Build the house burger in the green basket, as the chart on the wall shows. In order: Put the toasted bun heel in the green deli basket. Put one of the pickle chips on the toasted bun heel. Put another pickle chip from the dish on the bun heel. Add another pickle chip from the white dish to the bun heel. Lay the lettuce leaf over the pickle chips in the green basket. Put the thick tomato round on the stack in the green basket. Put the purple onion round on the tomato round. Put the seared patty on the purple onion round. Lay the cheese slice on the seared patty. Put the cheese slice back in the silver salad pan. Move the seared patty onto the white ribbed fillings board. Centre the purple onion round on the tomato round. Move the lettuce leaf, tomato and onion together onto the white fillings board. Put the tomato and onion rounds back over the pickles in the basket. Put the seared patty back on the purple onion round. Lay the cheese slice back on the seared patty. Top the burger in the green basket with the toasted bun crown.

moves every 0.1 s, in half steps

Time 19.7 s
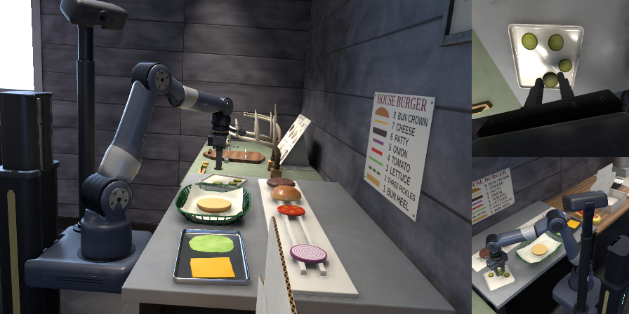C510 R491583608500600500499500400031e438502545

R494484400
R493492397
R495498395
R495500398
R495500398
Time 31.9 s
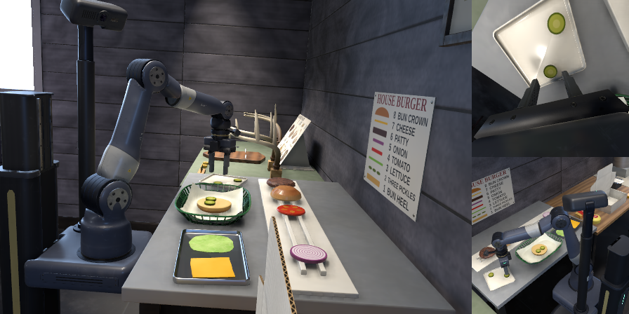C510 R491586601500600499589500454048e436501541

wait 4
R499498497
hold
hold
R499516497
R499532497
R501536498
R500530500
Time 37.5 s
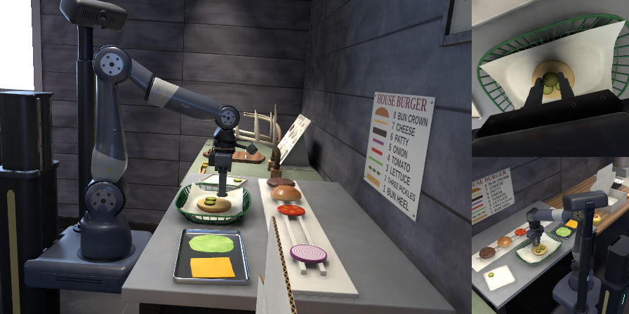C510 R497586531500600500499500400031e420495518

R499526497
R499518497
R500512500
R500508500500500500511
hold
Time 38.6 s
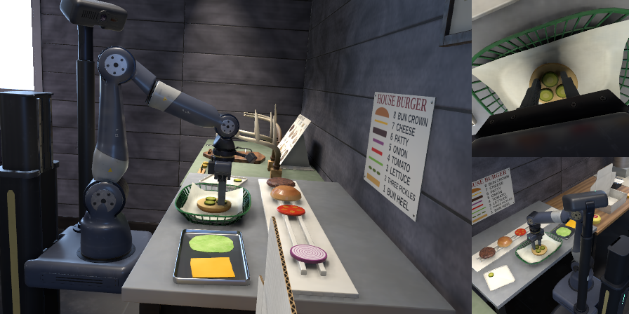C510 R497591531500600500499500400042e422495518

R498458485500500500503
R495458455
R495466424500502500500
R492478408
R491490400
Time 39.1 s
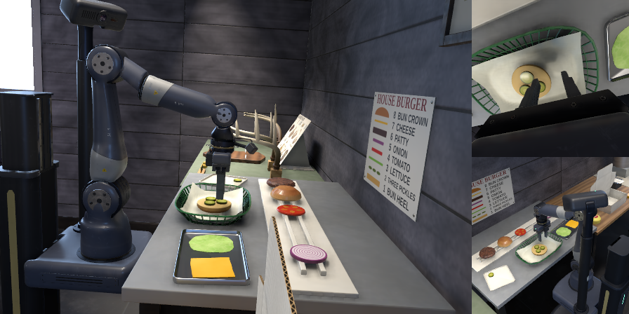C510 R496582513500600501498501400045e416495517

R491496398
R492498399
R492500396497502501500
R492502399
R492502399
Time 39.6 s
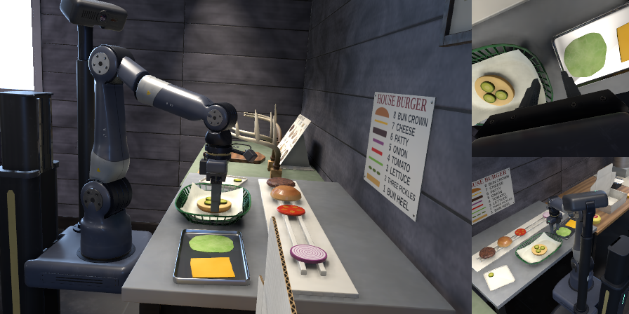C510 R494582488500600500497500400045e419495515

R491502400
R493506413
R495508429499502502500
R497510451
R498510473
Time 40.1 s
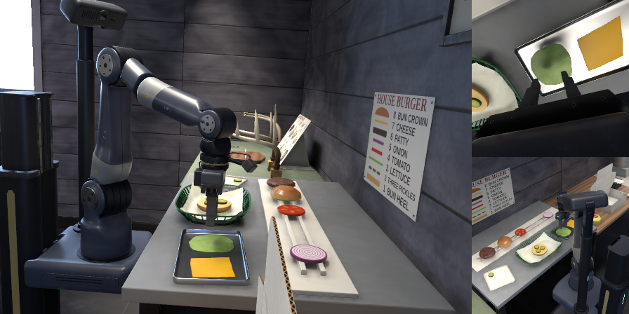C510 R493583467499600501496501400045e426496510

R498508487498500499500
R499508497
hold
hold
hold
R503518499
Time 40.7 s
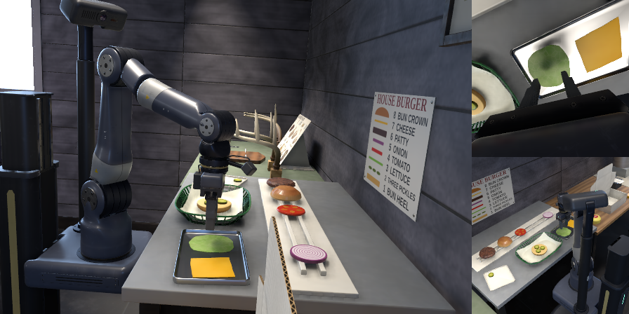C510 R493585465500600500496500400045e426496509

R505536496
R504540498
R501534498
R500528500
R500518500
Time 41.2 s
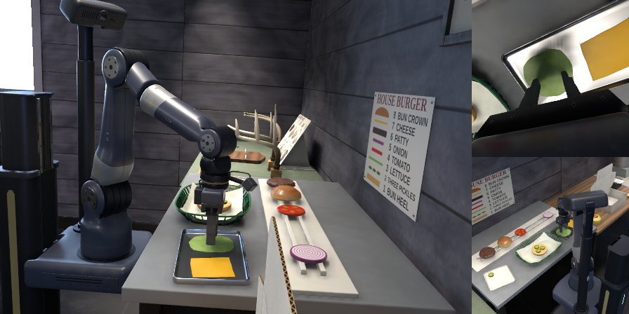C510 R494594465500600500496500400045e430497506

R500510500
R500508500
R500506500
R500504500
R500506500
R499508502
hold
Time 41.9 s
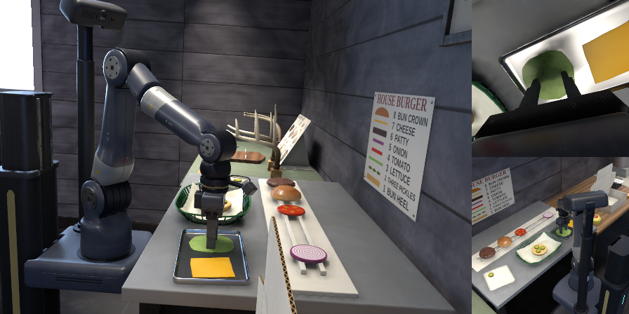C510 R494596465500600500496500400045e431497506

hold
hold
R498506499500500500490
R498506499500500500490
R498506499497500501490
R499506502499500502490
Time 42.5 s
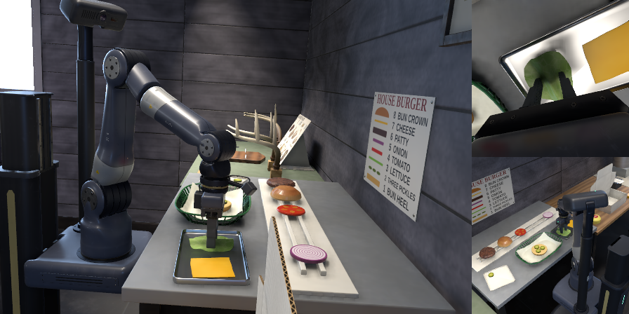C510 R494596465500600500496500400034e431497506

R500506500500500500490
R499506497500500500490
R498506499499500502490
R498506499499500502492
R498506499500500500493
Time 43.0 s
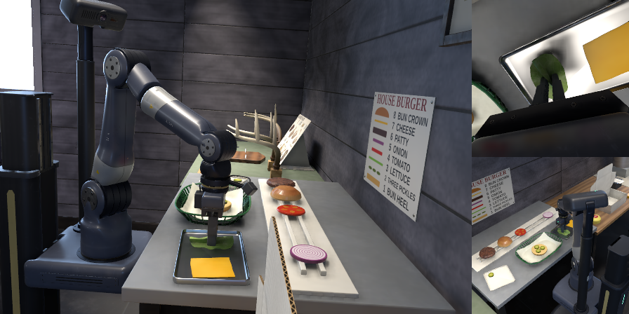C510 R494596465500600500496500400006e431497506

hold
hold
hold
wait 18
R499506502500500500495
hold
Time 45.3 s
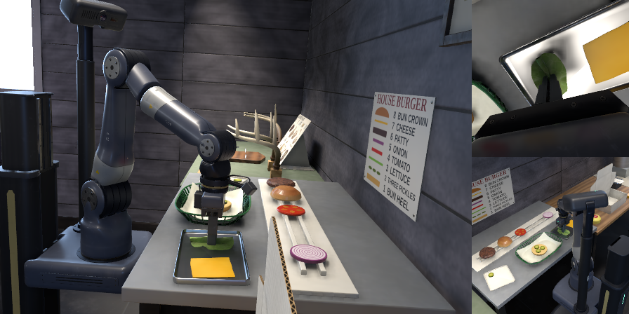C510 R494596465500600500496500400003e431497506

R498506499
hold
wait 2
R498488499
R497468501
R500438504
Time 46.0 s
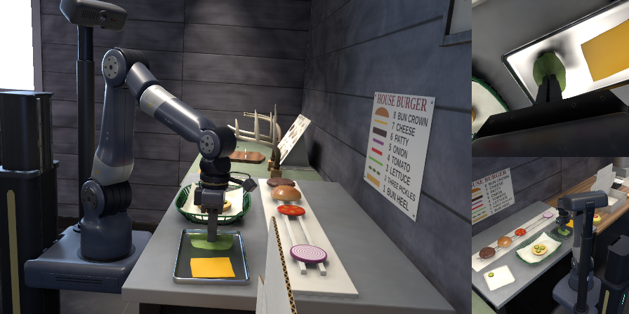C510 R494593465500600500496500400002e430497507

R500418514
R498420541
R497432569
R497458588
R498478598
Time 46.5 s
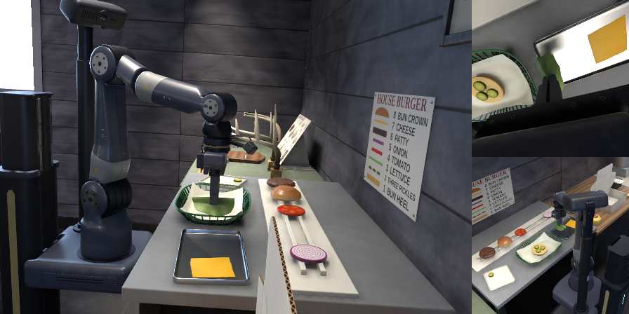C510 R493574479500600500496500400002e419495515

R497492604
R497498604
R498500605
R497502607
R497504604
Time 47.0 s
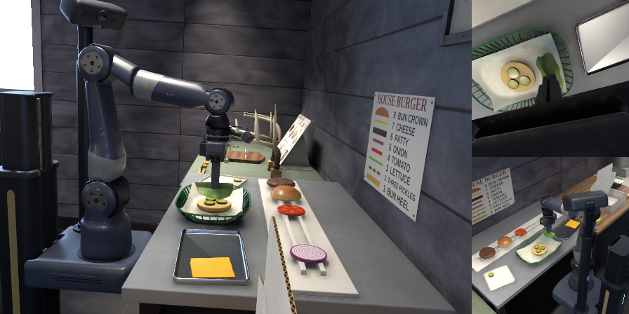C510 R492573508500600499496499400002e410495518

R497506604
R498510593
R499514577
R500516549
R500516523
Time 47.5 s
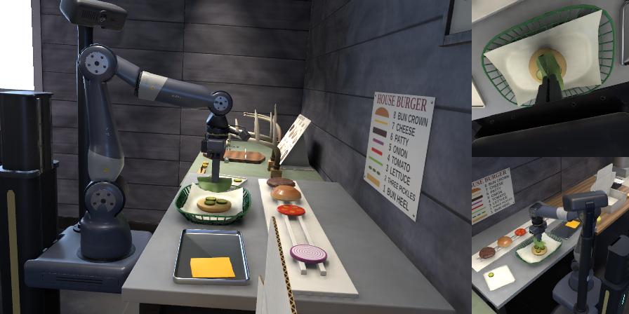C510 R491576530500600499496499400002e410495516

R500512507
hold
R500500500
hold
R500502500
R500510500
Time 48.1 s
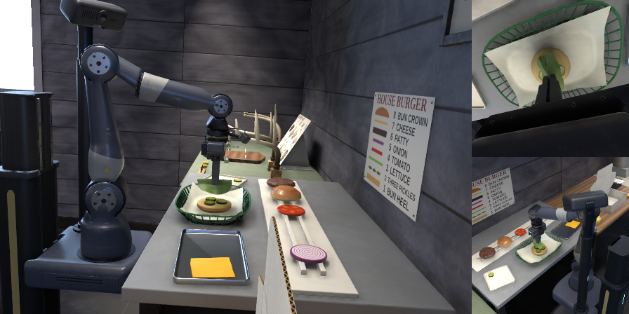C510 R491578531500600500496500400002e411495516

R498518499
R499520497
R501516498
R500510500
R500506500500500500520
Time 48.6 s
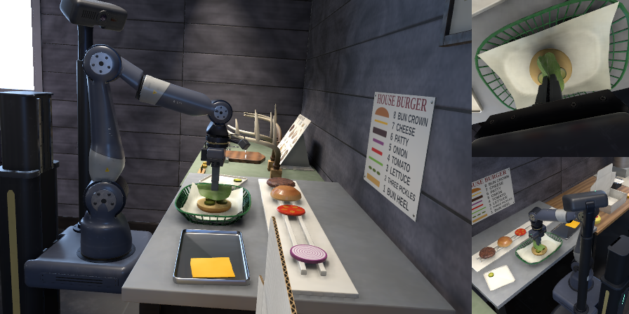C510 R491582531500600500496500400002e413495517

hold
hold
hold
hold
hold
R498502499500500500513
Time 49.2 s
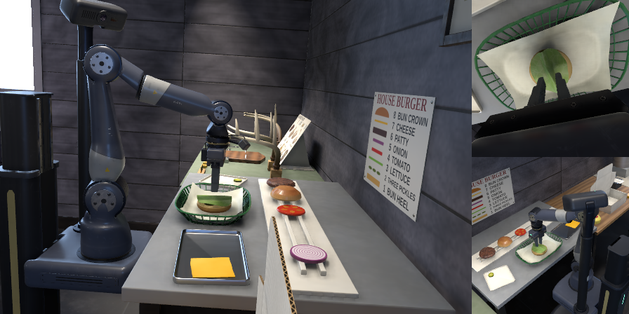C510 R491582531499600500496500400022e413495517

R498510499
R500516500500500500527
R501518498
R501518498501500498522
R500514500
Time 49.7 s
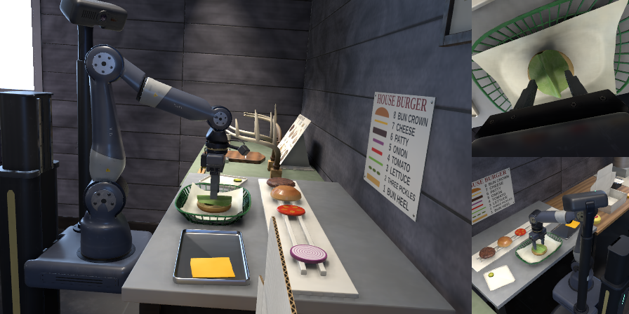C510 R491586531500600500496500400059e414495517

R500510500
R498506499
hold
hold
hold
R507478497
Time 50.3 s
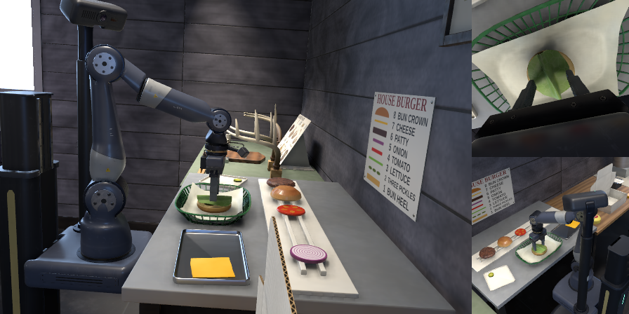C510 R491588531500600500496500400063e415495517

R518460494500500500534
R549462490
R581474484
R597486480499498502500
R600494480
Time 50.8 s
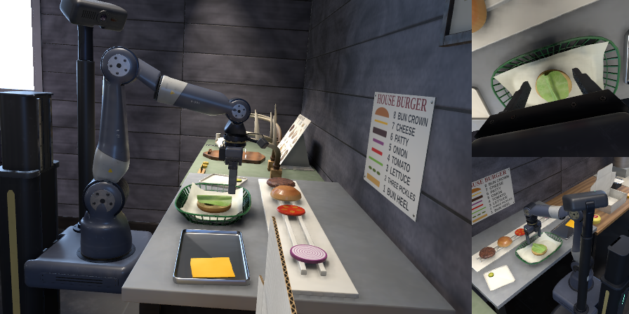C510 R504580529500600500496500400087e427496518

R603496479
R603498479
R603500479499498497500
R600500480
R590500481
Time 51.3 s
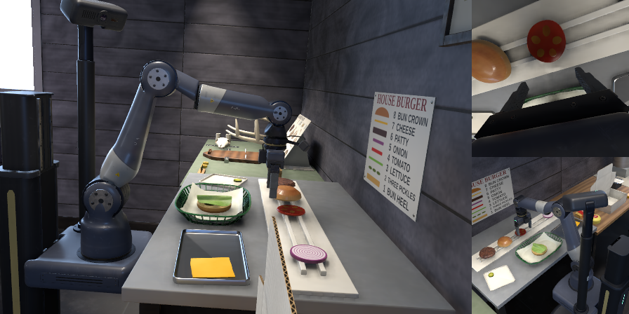C510 R536580523500600500498500400097e453503519

R572502486
R549502490
R530502493
R514502497
R503504499
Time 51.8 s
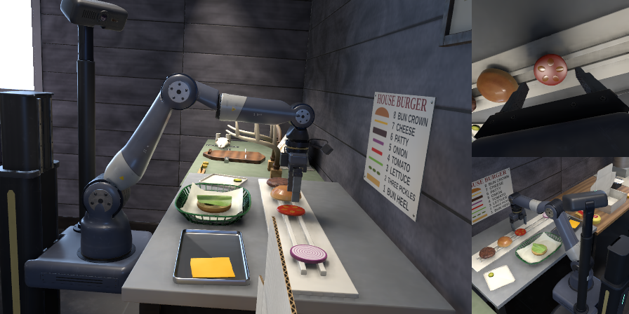C510 R549581521500600500498500400097e464510518

R498502499
R498500499500498500500
hold
hold
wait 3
R497498498
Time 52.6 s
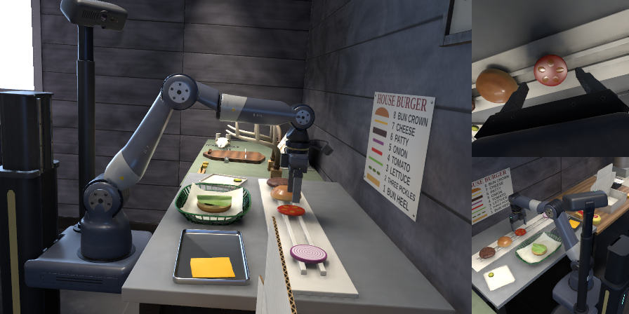C510 R549581521500600500499500400097e464510518

hold
hold
hold
R496518500
R494538501
R496546500
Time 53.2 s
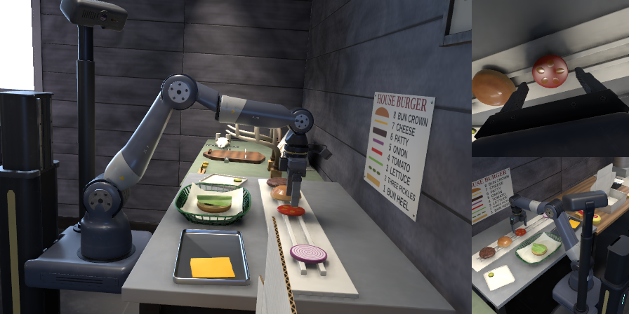C510 R548585521500600500499500400097e465510518

R498540499
R498528499
R497520501
R498512499
R498506499
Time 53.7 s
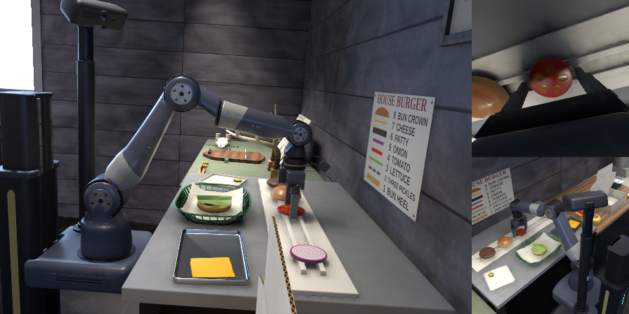C510 R548593521500600500499500400097e466511518

hold
hold
R498498499500500500476
hold
hold
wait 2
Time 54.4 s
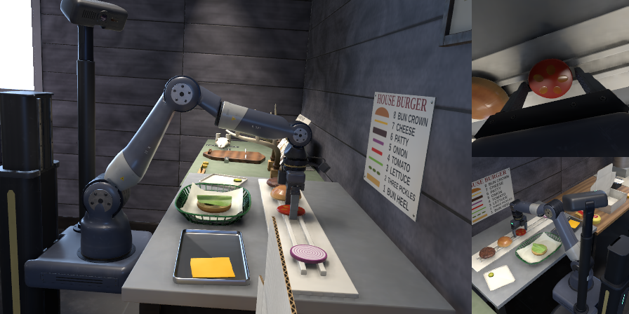C510 R548594521500600500499500400091e466511518

hold
hold
hold
R498496499
R498484499
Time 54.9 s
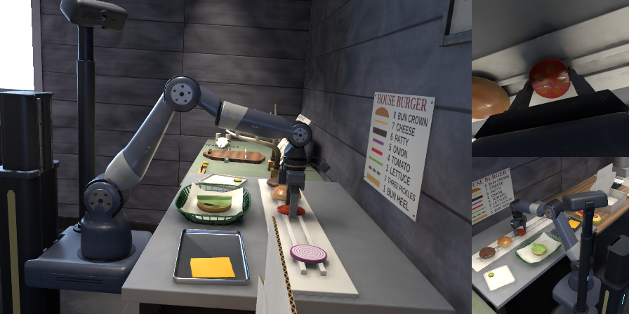C510 R548593521500600500499500400074e466511518

R497466501
R493444500
R485432502
R466448505
R455476507
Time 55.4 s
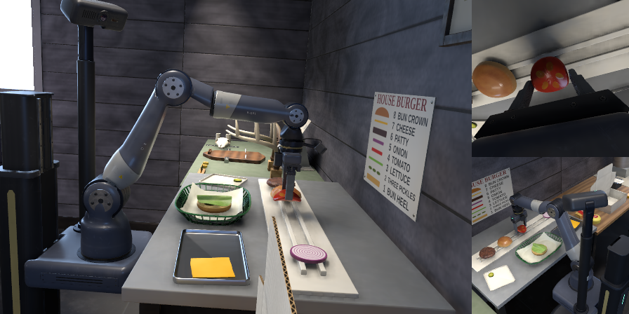C510 R543580522500600500499500400073e460507519

R469490504
hold
R498500499
hold
R496498500
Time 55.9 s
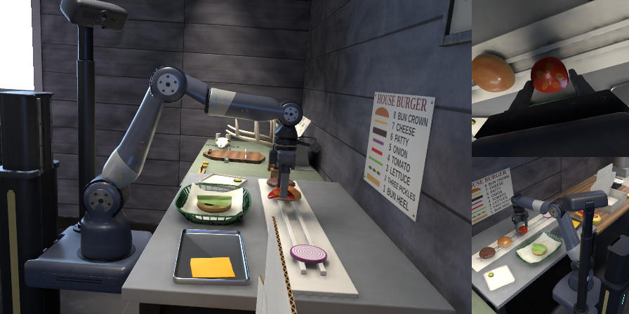C510 R540580522500600500499500400073e457505519

R475498503
R450498509
R423498513
R407498517
R398498519
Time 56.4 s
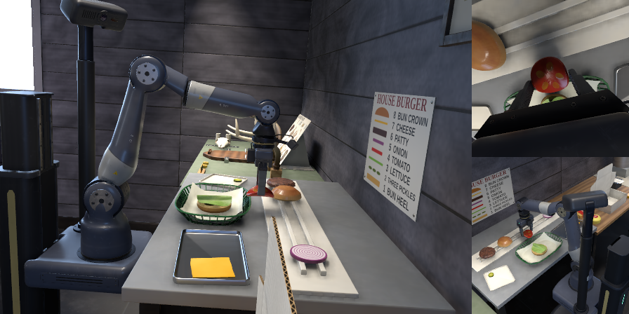C510 R525579525500600500499500400073e443499519

R398500519
R398502519
R400502518
R411506515
R423512513
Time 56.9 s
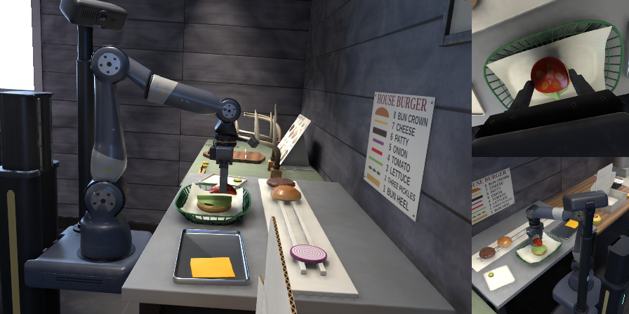C510 R496581530500600499499499400073e418495518

R454514509
R479512503
R493508500
hold
hold
hold
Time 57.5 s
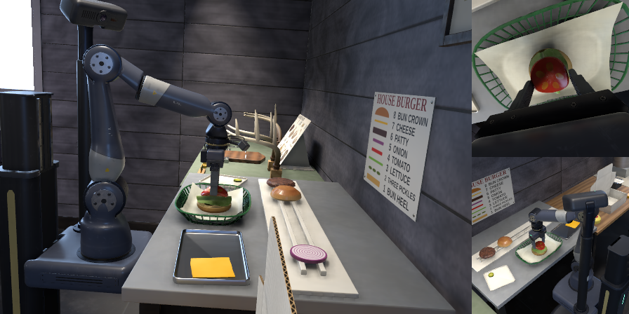C510 R491583531500600500499500400073e413495517

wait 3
R501500498
hold
hold
R500498500
R500502500
R500514500
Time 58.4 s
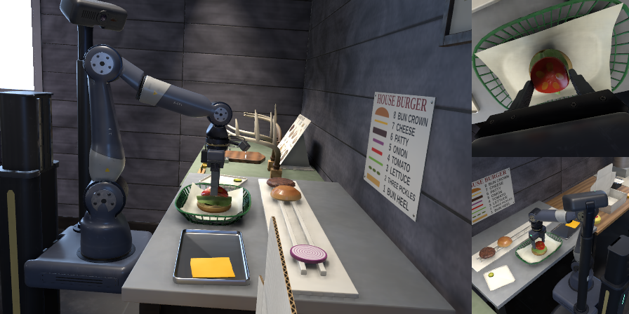C510 R491584531500600500499500400073e413495517

R500524500
R500524500
R499520497
R499514497
R500508500501500498517
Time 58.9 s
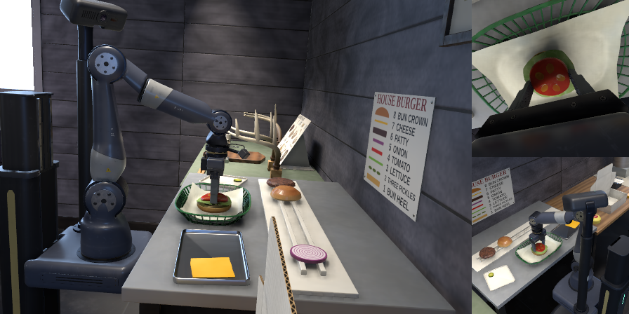C510 R491589531500600500499500400074e416495517

R500504500
hold
hold
hold
hold
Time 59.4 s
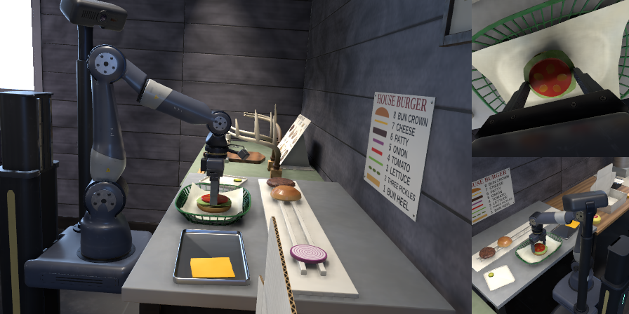C510 R491590531500600500499500400090e415495517

hold
hold
hold
hold
hold
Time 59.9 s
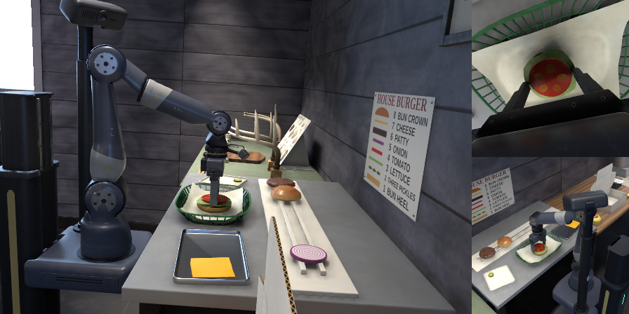C510 R491590531500600500499500400090e415495517

hold
hold
hold
hold
hold
hold
